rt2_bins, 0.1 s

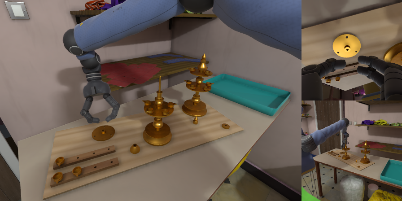R 825 18 79, -42 5 -90, -43 -89 15, 28, tips 0 -26 159, 15 25 160, -15 25 160. Camera 282 136 478, 73 -48 -49, -55 -84 2

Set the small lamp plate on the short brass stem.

0 129 130 124 127 128 126 207 128 128 128 128 128 128 128 128 128
